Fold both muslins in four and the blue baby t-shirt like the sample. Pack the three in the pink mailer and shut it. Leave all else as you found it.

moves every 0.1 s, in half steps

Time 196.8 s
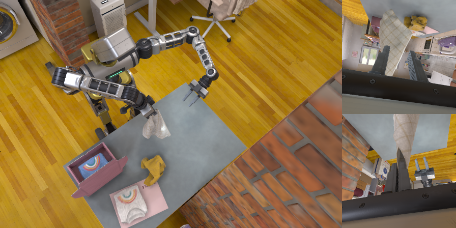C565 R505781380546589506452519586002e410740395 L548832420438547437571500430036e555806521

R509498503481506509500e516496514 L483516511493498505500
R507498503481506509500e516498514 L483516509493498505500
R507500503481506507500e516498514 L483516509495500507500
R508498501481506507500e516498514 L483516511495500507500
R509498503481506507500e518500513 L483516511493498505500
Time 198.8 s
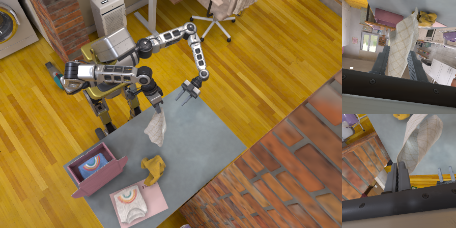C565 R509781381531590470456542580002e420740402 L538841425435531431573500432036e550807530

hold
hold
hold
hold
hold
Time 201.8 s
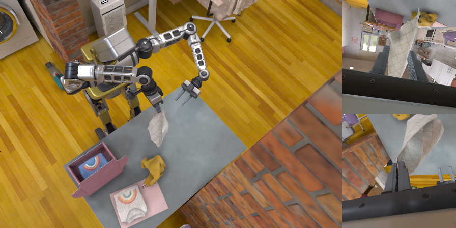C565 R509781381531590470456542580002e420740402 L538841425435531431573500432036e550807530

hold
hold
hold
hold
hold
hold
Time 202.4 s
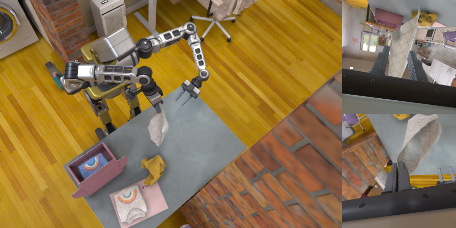C565 R509781381531590470456542580002e420740402 L538841425435531431573500432036e550807530

hold
hold
hold
hold
hold
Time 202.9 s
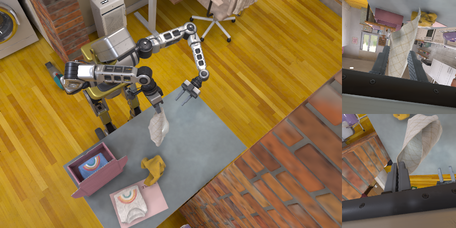C565 R509781381531590470456542580002e420740402 L538841425435531431573500432036e550807530

hold
hold
hold
R501500522502478502500
R503502546505456505500
R499502551507446507500
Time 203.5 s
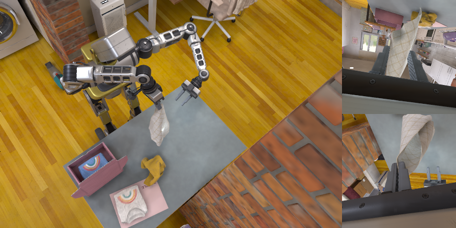C565 R509781387534592479440539570002e419741400 L538841425435531431573500432036e550807530

R495502547507446507500
R488502542507446507500
R484502539507446507500
R481502535509446505500
R476502532507446507500
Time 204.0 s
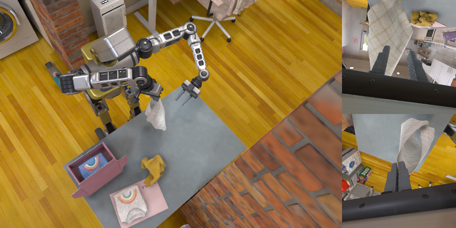C565 R505781398533594503411531533002e417744391 L538841425435531431573500432036e550807530

R468500529503440510500
R461500526499432510500 L498500498498502502500
R450502520498430510500 L495500497
R443502510498430510500 L493502497498502502500
R444502502498428510500 L491500497
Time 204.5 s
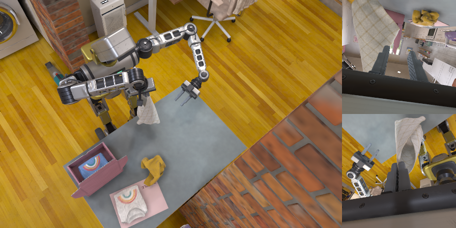C565 R493782403517597519406522472002e416749383 L537841425434530431572500431036e551808529

R451502497498430510500 L493500495498500502497
R465500493497442509500 L493500495496502503500
R474500492497454505500 L493502497e503504495
R479502493496460503500e501506494 L495502497498500502500e500514500
R478502489498456500500e499506492 L495500497498500502500e500518500
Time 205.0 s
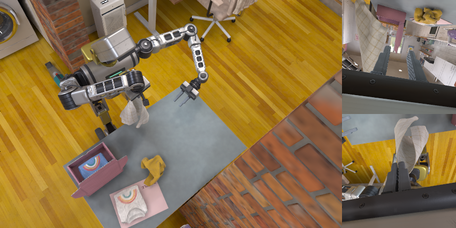C565 R484782401502598520430516430002e416753379 L536841424433527431571500430033e551808528

R472502486498442502500 L491504495497502505500e500520498
R467502483496432503500 L489502494495502505500e499520496
R469500482496430503500e498498498 L489502494495502505500e500522498
R473500482496430501500e490484512 L487502494495502505497e499520496
R477500479498430500500e487478518 L487502494495502505500e501518496
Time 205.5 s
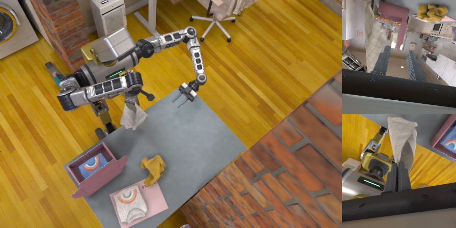C565 R476782397489598514485512402002e416753378 L533842422430522432570500429030e551813527

R480500475498430500500e489480520 L487500492495502505500e501518494
R486500474498428500500e491480522 L487502492495502505500
R490500475498428500500e495480523 L487502492495502507500
R496498476500428500500e499484518 L487502492497502507500
R503500479500428500500e506492513 L487502492497502505500
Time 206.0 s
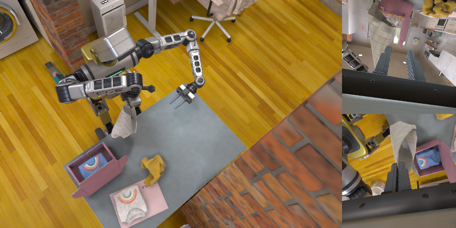C565 R473782390482598504549512413002e414748383 L529842420428515432569501427030e552817526

R510500482500430500500e508494515 L487502492495504505497
R513498482500430500500e511492517 L487502492495504505500
R516496484500428500500e510492513 L487502492495502505500e497524492
R518498483500428500500e507496509 L485502492495502505500
R518498485500430498500e505496509 L487504494497502505500
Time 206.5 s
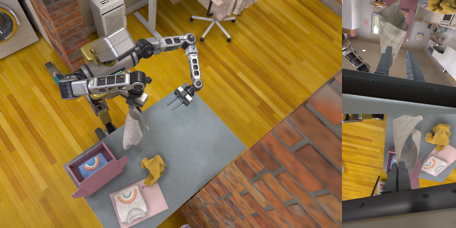C565 R477782385484598492592512462002e416747387 L525843418426508434567500425027e552823524

R516498487500436498500e504502501 L489502494497502505500
R515498490500446500500e505506495 L491500493497502505500
R515498492500456500500e506502499 L491500493496502503497e495522495
R515498494500460500500e505496509 L493502495498502502497e495522497
R516498496500460500500e505498507 L491502497498502502500e495520497
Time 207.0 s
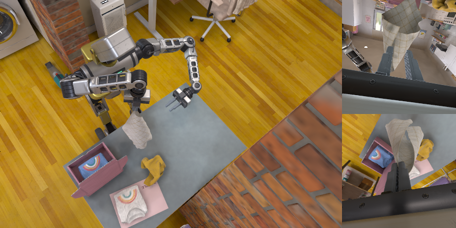C565 R482781383490598486599512507002e418747388 L523843416424504435565500424024e551828522

R518498497500460500500e508502501 L493500497e495516497
R518498497500460500500 L493500495496502503500e495516497
R518498499500460500500 L493502497e495518495
R518498501500460500500 L495502497498500502500e493518497
R519498503500462498500 L496500499498500502500e493518497
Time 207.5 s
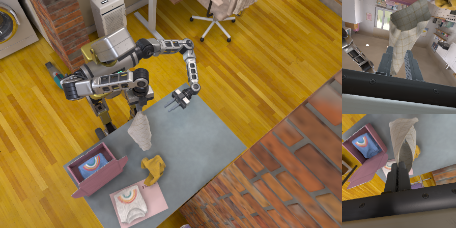C565 R486781383495598483589512543002e420748387 L521843415424501435565500424024e549833521

R515500504500468498500 L498500498498502502500
R506500501
R502500500500496500500
hold
hold
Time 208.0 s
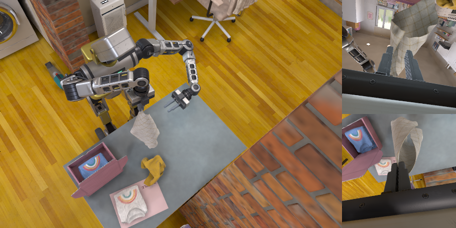C565 R488781383498598482584511552002e421749386 L521843415423500436564500423024e549835520

hold
hold
hold
hold
hold
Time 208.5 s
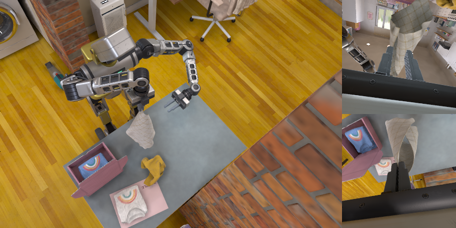C565 R488781383498598482585511552002e421749386 L521843415423500436564500423024e549835520

hold
hold
hold
hold
hold
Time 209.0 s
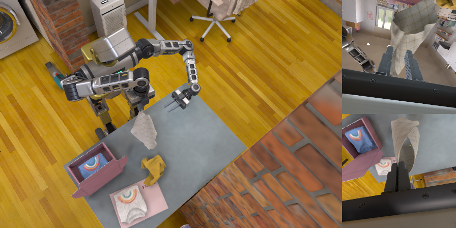C565 R488781383498598482585511552002e421749386 L521843415423500436564500423024e549835520

hold
hold
hold
hold
hold
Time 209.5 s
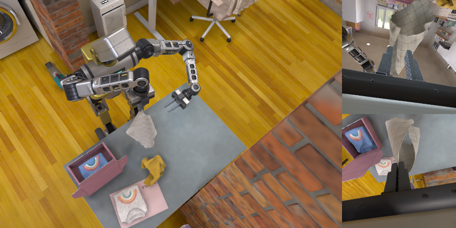C565 R488781383498598482585511552002e421749386 L521843415423500436564500423024e549835520

hold
hold
hold
hold
hold
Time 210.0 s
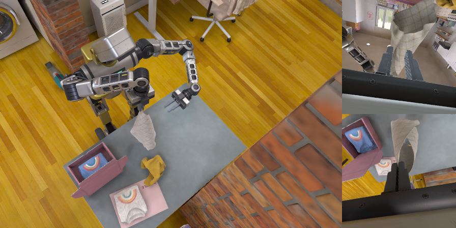C565 R488781383498598482585511552002e421749386 L521843415423500436564500423024e549835520

hold
hold
hold
hold
hold
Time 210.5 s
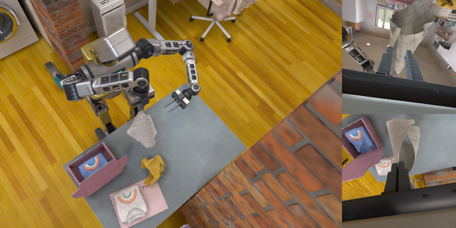C565 R488781383498598482585511552002e421749386 L521843415423500436564500423024e549835520

hold
hold
hold
hold
hold
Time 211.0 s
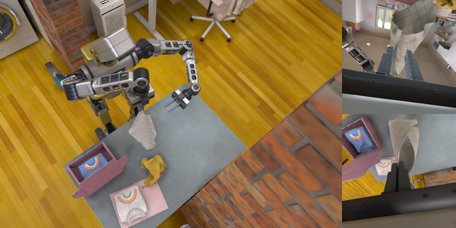C565 R488781383498598482585511552002e421749386 L521843415423500436564500423024e549835520

hold
hold
hold
hold
hold
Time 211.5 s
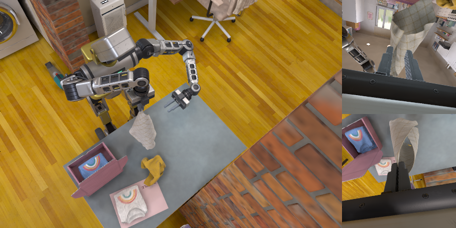C565 R488781383498598482585511552002e421749386 L521843415423500436564500423024e549835520

hold
hold
hold
hold
hold
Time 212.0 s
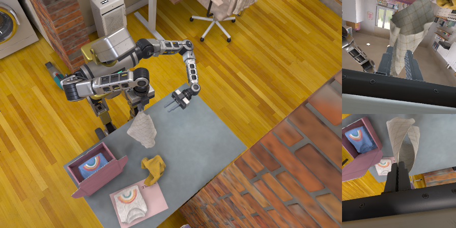C565 R488781383498598482585511552002e421749386 L521843415423500436564500423024e549835520

hold
hold
hold
hold
hold
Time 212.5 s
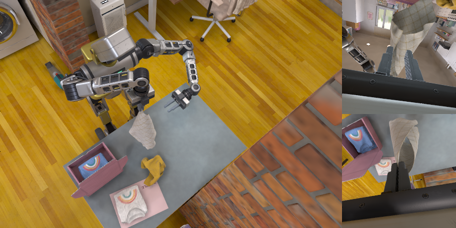C565 R488781383498598482585511552002e421749386 L521843415423500436564500423024e549835520

hold
hold
hold
L493504483499510504500
L487508466497520507500e492568432
R500500498 L484510458495526509500e487576413
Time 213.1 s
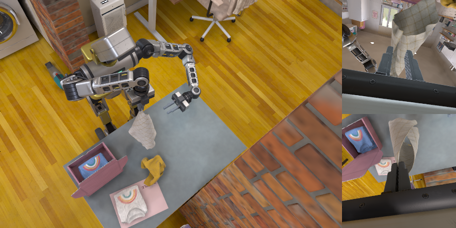C565 R488781383498598482585511552002e421749386 L520844411418497442558501418024e548842513

L484508460497526509500e487560411
L483506464497526509500
L481506466497526509500
L481506468497526507500
L481504470497526507500
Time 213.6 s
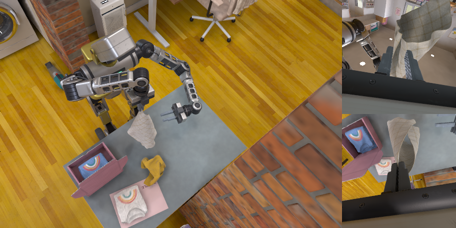C565 R488781383498598482585511552002e421749387 L515846402407489465535502407024e545852490

L480502475495526509500
L478502477495526509497
L479502479497526507500
L479500481497524507500
L480500485499514504500
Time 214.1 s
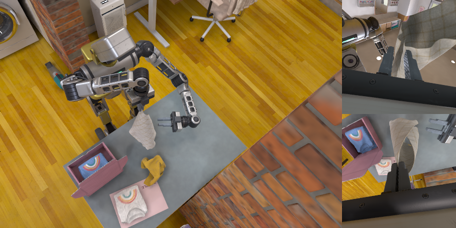C565 R488781383498598482585511552002e421749386 L509846395403481489512500401021e541853470

L480500487
L478498489
L476498491
L475498494e498502502
L473496496e499502504
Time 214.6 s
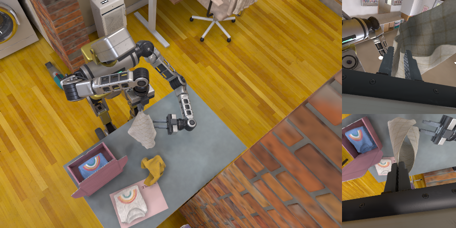C565 R488781383498598482585511552002e421749386 L503846393402480490510500400021e539854468

L474492500e499504506
L474492504
L475494506
L475494506
L484496504
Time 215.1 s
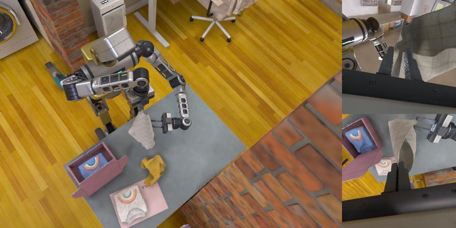C565 R488781383498598482585511552002e421749386 L496844394402480490510500400021e538856470

L496498501
hold
hold
hold
hold
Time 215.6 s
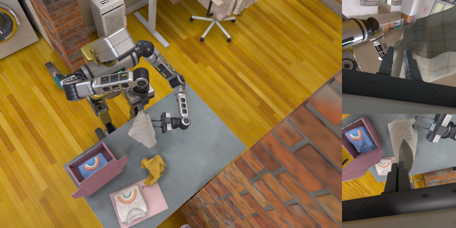C565 R488781383498598482585511552002e421749386 L495844394402480490510500400021e538856470

hold
hold
hold
hold
hold
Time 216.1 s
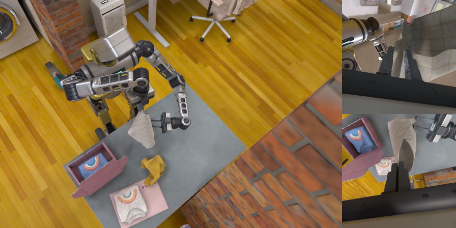C565 R488781383498598482585511552002e421749386 L495844394402480490510500400021e538856470

hold
hold
hold
hold
hold
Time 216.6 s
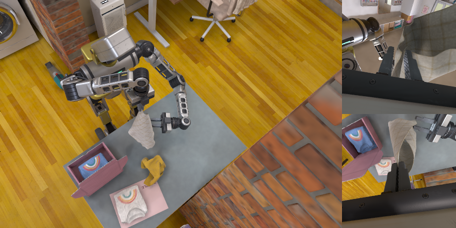C565 R488781383498598482585511552002e421749386 L495844394402480490510500400021e538856470

hold
hold
hold
hold
hold
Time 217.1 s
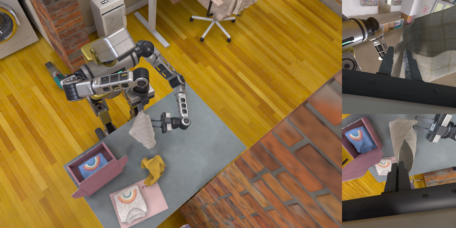C565 R488781383498598482585511552002e421749386 L495844394402480490510500400021e538856470

hold
hold
hold
hold
hold
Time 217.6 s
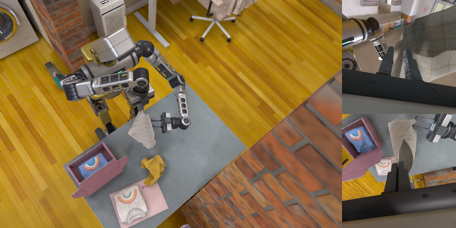C565 R488781383498598482585511552002e421749386 L495844394402480490510500400021e538856470

hold
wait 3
L499502504500500500496
L497504509500500500492
L495504509
L495504507
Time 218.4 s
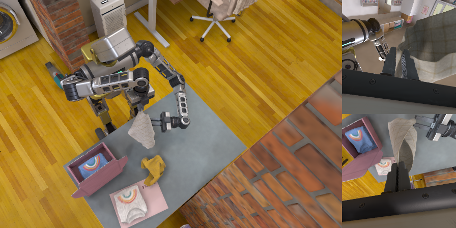C565 R488781383498598482585511552002e421749386 L494844395402480490510500400013e538857472

L494502503
L492502501
L492500501
L494500499
hold
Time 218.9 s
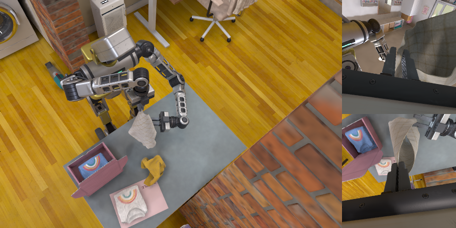C565 R488781383498598482585511552002e421749386 L493845395402480490510500400013e538857472

L498500500
L500500500500500500495
hold
L500500500
hold
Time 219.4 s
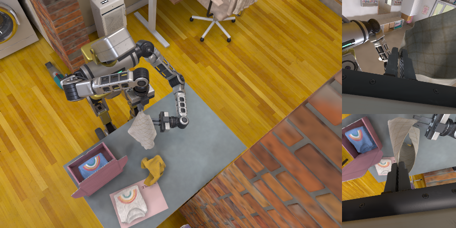C565 R488781383498598482585511552002e421749386 L493845395402480490510500400007e538857472

L500500500500500500495
hold
hold
hold
hold
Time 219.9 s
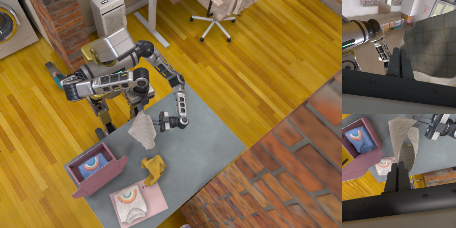C565 R488781383498598482585511552002e421749386 L493845395402480490510500400002e538857472

hold
hold
hold
hold
hold
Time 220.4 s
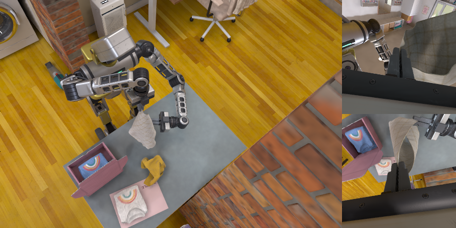C565 R488781383498598482585511552002e421749386 L493845395402480490510500400002e538857472

hold
hold
hold
R499500504506506499500 L508494511503498493500
R497500509512514498500 L518488524506494487500
R498500510514518496500 L522486527508494483500
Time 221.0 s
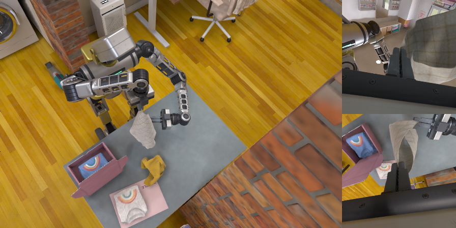C565 R487781384498599488588508547002e420749386 L495843399402487487513502401002e540856476

R498500510514518496500 L522488527508494483500
R495500509514518496500 L522486525508494483500e530470538
R495500509516518496500 L522486527508494483500e530468538
R497500509516518496500 L522486527506494483500e526470539
R497500509514518496500 L524484527506494485500
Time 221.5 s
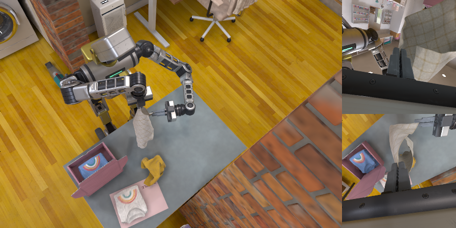C565 R487781386501600502595499531002e418750383 L501839406402504481519506402002e548848486

R495500509514518496500 L524484527508494485500
R495502509514518496500 L524484529508494483500
R495504507514518496500 L524484529508494483500
R495504507514518498500 L524486529508494483500
R495506507514518498500 L526484528508492483500
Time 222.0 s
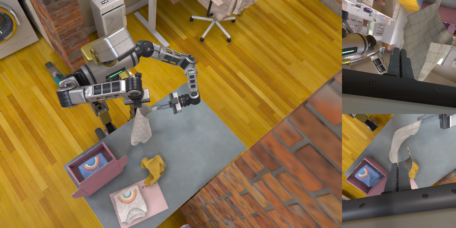C565 R485781389505599514599493514002e415751380 L508835414405522476526509404002e553840496

R495508507516518496500 L526482528508492483500
R495508507516518496500 L524484529508494483500
R495508509514518496500 L524484529508494483500
R495508509514518496500e476502491 L524482529508494485500
R495510509514518496500e476502491 L524480529508494485500
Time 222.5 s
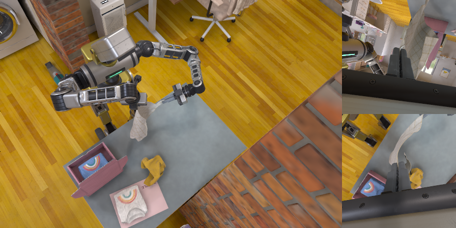C565 R484784391512596525599488496002e409753377 L515830421412538472534511407002e556830505

R497512509514518496500 L524480527506494483500
R499514508514518496500 L524480527506494483500
R499516510514518496500 L524480527508494483500
R499518510514518496500 L524478527508494483500
R498518510514518496500 L524480527508494483500
